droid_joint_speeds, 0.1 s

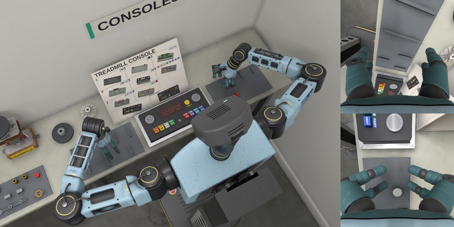R joints 71 76 -88 107 102 -64 25, 425 -275 90, 0 39 -92, 100 0 0, 37, tips 19 -26 111, 19 27 111, -19 26 111, -19 -26 111. L joints 69 87 -79 125 -97 83 55, 367 343 131, 0 0 -100, 96 28 0, 112, tips 19 66 131, 19 -66 131, -19 -66 131, -19 66 131. Torso joints 676. Base. Camera -118 263 1435, 34 -17 -92, -45 -89 0

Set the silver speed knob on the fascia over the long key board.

[-0.19, -0.02, -0.05, -0.29, -0.06, 0.11, -0.38, 0.67, 0.000, 0.000, 0.000, 0.000, 0.000, 0.000, 0.000, 0.000, 0.000, 0.000, 0.000, 0.000, 0.00, 0.00, 0.00, 0.00, 0.00, 0.00, 0.00, 0.00, 0.000, 0.000, 0.000, 0.000, 0.000, 0.000, 0.000, 0.000, 0.000, 0.000, 0.000, 0.000, 0.000, 0.000, 0.000, 0.00]
